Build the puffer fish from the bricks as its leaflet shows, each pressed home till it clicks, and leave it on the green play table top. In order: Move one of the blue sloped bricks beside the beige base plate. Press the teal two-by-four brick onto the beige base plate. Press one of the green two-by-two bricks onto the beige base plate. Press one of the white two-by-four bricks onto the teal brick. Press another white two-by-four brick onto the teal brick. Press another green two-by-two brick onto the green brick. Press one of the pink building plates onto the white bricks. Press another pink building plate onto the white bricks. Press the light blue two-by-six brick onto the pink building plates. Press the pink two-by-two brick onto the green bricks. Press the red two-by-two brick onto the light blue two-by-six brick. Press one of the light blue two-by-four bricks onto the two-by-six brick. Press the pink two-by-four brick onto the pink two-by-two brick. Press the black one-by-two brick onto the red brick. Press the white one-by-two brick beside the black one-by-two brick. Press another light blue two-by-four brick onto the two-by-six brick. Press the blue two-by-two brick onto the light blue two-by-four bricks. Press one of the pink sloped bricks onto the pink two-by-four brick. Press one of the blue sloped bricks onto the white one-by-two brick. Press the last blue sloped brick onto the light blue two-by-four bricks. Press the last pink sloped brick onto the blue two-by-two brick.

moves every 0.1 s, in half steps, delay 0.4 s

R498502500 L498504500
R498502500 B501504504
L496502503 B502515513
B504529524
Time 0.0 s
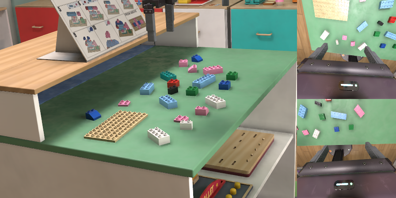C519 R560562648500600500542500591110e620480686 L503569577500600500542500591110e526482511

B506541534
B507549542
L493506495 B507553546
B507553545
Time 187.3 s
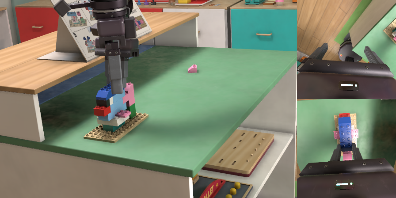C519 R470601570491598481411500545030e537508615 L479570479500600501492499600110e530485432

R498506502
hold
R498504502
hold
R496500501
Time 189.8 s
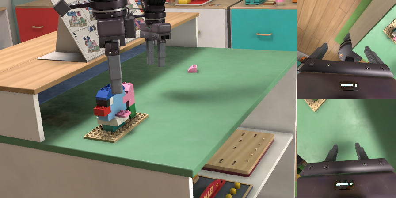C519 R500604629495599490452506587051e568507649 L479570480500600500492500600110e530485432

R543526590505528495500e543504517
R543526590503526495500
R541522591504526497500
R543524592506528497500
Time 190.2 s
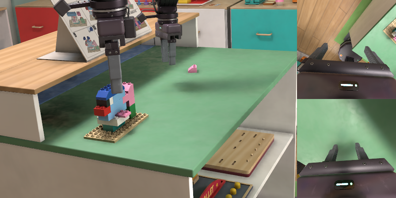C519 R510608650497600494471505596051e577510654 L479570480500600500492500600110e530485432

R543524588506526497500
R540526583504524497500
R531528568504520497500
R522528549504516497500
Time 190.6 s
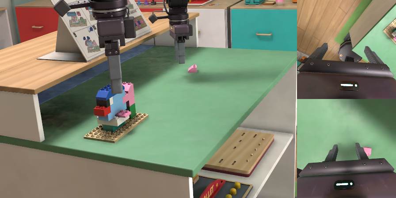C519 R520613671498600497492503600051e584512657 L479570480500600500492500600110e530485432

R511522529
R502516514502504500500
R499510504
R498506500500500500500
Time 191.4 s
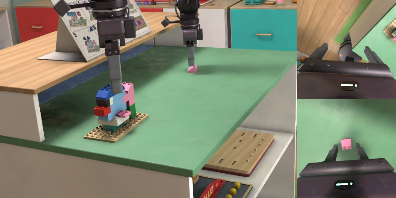C519 R529621688500600500509500600051e584516657 L479570480500600500492500600110e530485432

R498500498
R500500498
hold
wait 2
R496520501
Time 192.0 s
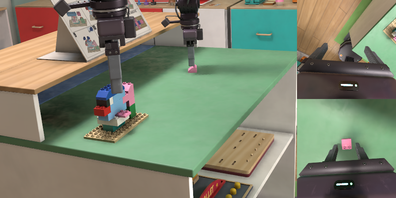C519 R529621687500600500509500600051e585516657 L479570480500600500492500600110e530485432

R496536501
R496534501
R496522501
R498512500
hold
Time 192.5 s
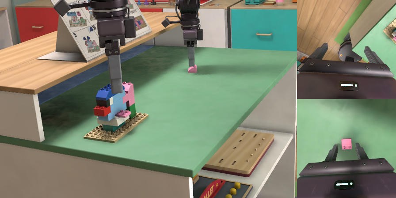C519 R529624687500600500509500600051e583517656 L479570480500600500492500600110e530485432

hold
R496502501500500500460
R496502501500500500460
R498504500500500500460
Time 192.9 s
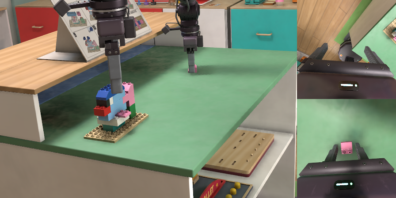C519 R529627687500600500509500600051e582519656 L479570480500600500492500600110e530485432

hold
hold
R496502499500500500462
hold
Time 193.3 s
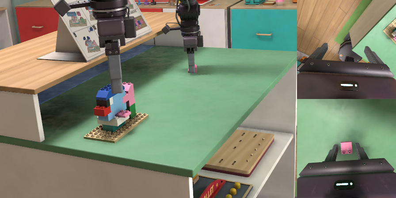C519 R529627688500600500509500600051e582519656 L479570480500600500492500600110e530485432

hold
R498500500
R498492500
R495482497502498498500
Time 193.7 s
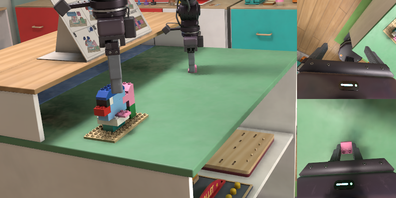C519 R529627687500600500509500600031e582519656 L479570480500600500492500600110e530485432

R489472482502494500500e530492511
R480466467500492500500
R471464448502486500500
R460468428502480500500
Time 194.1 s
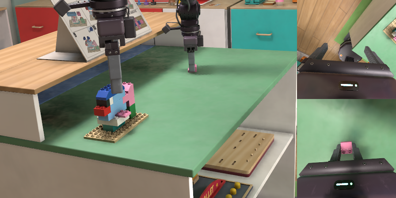C519 R529626687500600500509500600031e583518656 L479570480500600500492500600110e530485432

R456474416502478500500
R453478410502476500500
R453480408502474500500
R451478409502474500500e476482492
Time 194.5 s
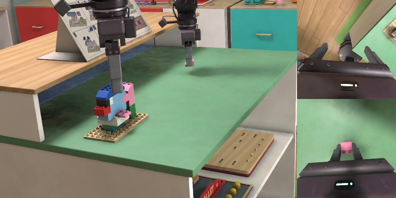C519 R524618678499600501500499600031e585516657 L479570480500600500492500600110e530485432

R453478408504476499500e470476489
R453480408504476499500e463478484
R453480408502476500500e460480480
R453480408502476500500
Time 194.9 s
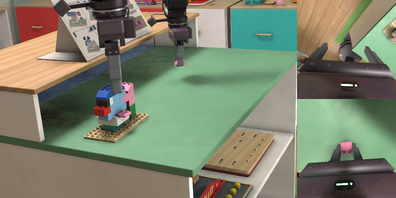C519 R513611656499600503478496598031e579513655 L479570480500600500492500600110e530485432

R453480410502474498500
R453478410502474498500
R453480410504476499500
R451480411504476499500e448480454
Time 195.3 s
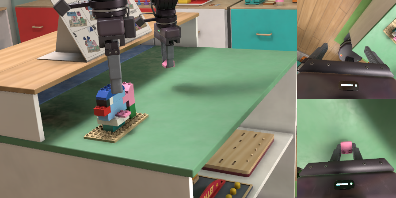C519 R504607637498600506463494593031e567509649 L479570480500600500492500600110e530485432

R453480410504476499500e447474446
R453480408504476499500e447466436
R453480410502474500500e453466433
R451478411502474500500e456474428
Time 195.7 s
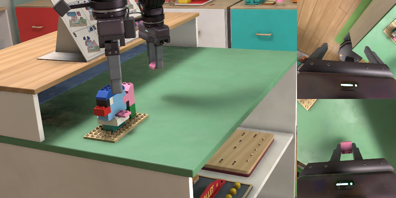C519 R494601617498600508445492583031e554507639 L479570480500600500492500600110e530485432

R451478411504476499500e459480424
R453480410504476497500
R453480410504474497500
R454484414504476499500
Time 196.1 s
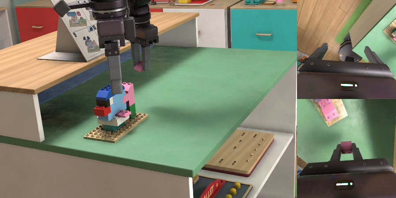C519 R484596597496599510430491571031e542501622 L478570479500600500492500600110e530485432

R457490422502478500500
R463502433502480498500
R472516454502486500500
R481524473502492500500
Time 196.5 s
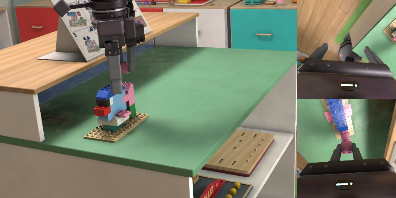C519 R474590576496599512417490555031e534500602 L478570479500600500492500600110e530485432

R490526489
R494522499
R494514503
hold
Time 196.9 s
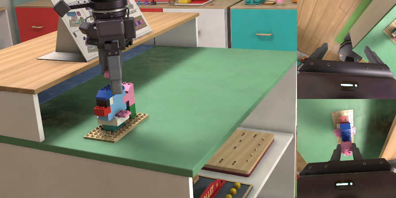C519 R467591563495599514411490544031e531504586 L478570479500600501492499600110e530485432

hold
R496504501
R494506501500502500500
R494510503
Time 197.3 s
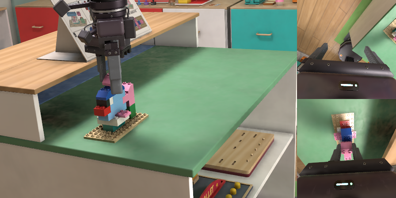C519 R467594562495599514411490544031e531506585 L478570479500600500492500600110e530485432

R494512503
R497508505
R499506504
R495504505498500498500
R490504504495500497500
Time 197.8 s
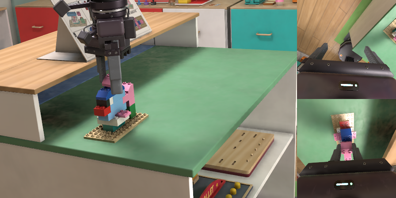C519 R466595562495599514411490544031e531507585 L478570479500600500492499600110e530485432

R493506505491500497500
R495508505489500498500
R496508503485500494500
R496508501483500493500
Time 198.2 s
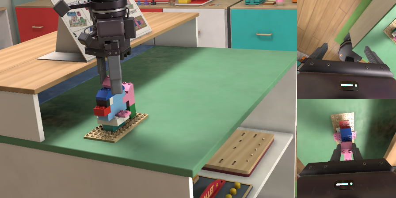C519 R466595563496599513411491545031e531507585 L479570479500600500492500600110e530485432

R496516501489500496500
R496522501
R496522501
hold
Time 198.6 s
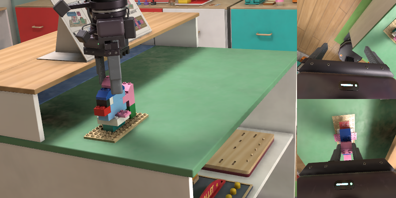C519 R466596563500600501411499545031e531508589 L479570479500600500492500600110e530485432

hold
R496510501500500500510
R496504501500500500509
hold
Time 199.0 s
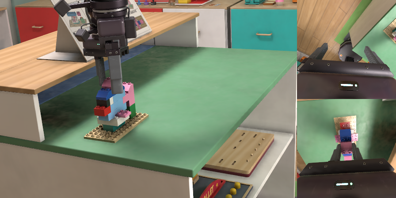C519 R466597563500600500411500545031e531509589 L479570479500600501492499600110e530485432

hold
hold
R496500503
R496494503
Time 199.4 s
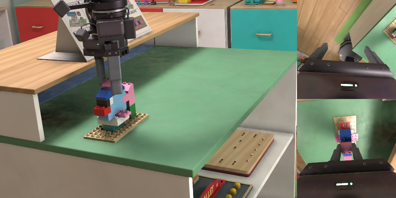C519 R466597563500600500411500545031e531509590 L478570479500600500492500600110e530485432

R494484503
R494464501e506462509
R498448500500500498520
R504440497
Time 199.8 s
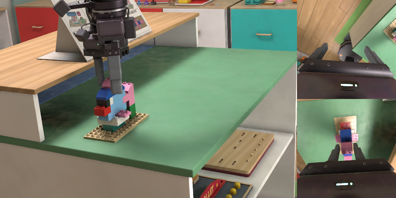C519 R466596563500600500411500545040e531508590 L478570479500600500492499600110e530485432

R513440494e514442522
R528454485500500500500e518440534
R547472476e521444539
R562488468e519460543
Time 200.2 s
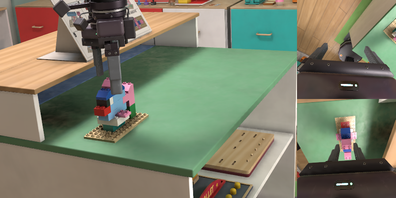C519 R466587563500600500411500545040e532501591 L478570479500600500492500600110e530485432

R571498462e517472542
R569502462e517470530
R560504468e515472518
R543504479e510482513
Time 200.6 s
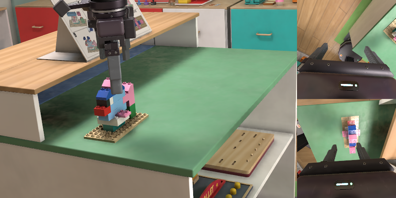C519 R477577557500600500411499545060e535490597 L479570479500600500492499600110e530485432

R524504488
R510504496
hold
hold
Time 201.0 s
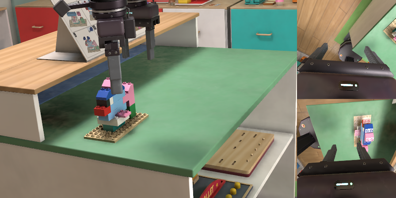C519 R490577550499600500411499545060e538486601 L479570479500600501492499600110e530485432

hold
hold
hold
hold
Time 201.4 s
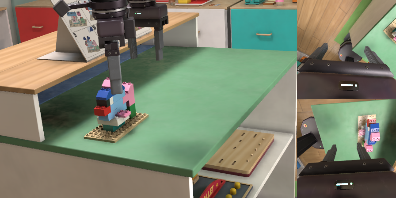C519 R492577549500600500411500545060e538486602 L478570479500600500492500600110e530485432

R499506504
hold
hold
hold
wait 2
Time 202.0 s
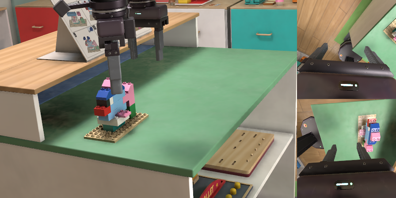C519 R492577549500600500411500545060e538486602 L478570479500600500492499600110e530485432

hold
hold
hold
hold
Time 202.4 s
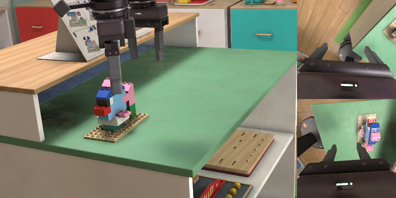C519 R492577549500600500411500545060e538486602 L478570479500600500492499600110e530485432

hold
hold
hold
hold
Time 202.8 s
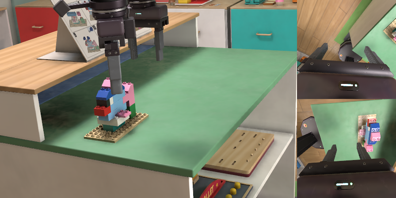C519 R492577549500600500411500545060e538486602 L478570479500600500492500600110e530485432

done
